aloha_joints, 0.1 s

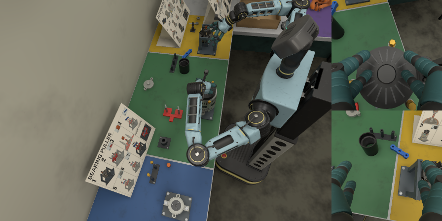R joints 108 91 -103 126 -96 54 -78, 492 -299 235, 60 28 -75, 42 -91 1, 108, tips 19 -62 131, 19 62 131, -19 62 131, -19 -62 131. L joints 70 58 -69 128 -79 61 -115, 373 38 210, 0 -67 -74, -100 -1 1, 51, tips 18 34 131, 19 -33 131, -19 -33 131, -19 33 131. Torso joints 708. Base. Camera 146 680 1198, 32 -36 -88, -87 -48 -12
[1.230, 1.009, -1.209, 2.234, -1.375, 1.059, -2.002, 0.46, 0.018, 0.034, 0.131, 0.019, -0.033, 0.131, -0.019, -0.033, 0.131, -0.019, 0.033, 0.131, 1.892, 1.596, -1.797, 2.204, -1.670, 0.935, -1.357, 0.97, 0.019, -0.062, 0.131, 0.019, 0.062, 0.131, -0.019, 0.062, 0.131, -0.019, -0.062, 0.131, 0.708, 0.000, 0.000, 0.000]

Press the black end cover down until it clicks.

[1.267, 1.072, -1.140, 2.242, -1.265, 1.121, -2.036, 0.52, 0.018, 0.038, 0.131, 0.019, -0.038, 0.131, -0.019, -0.038, 0.131, -0.019, 0.038, 0.131, 1.892, 1.596, -1.797, 2.206, -1.671, 0.936, -1.356, 0.97, 0.019, -0.062, 0.131, 0.019, 0.062, 0.131, -0.019, 0.062, 0.131, -0.019, -0.062, 0.132, 0.708, 0.000, 0.000, 0.000]
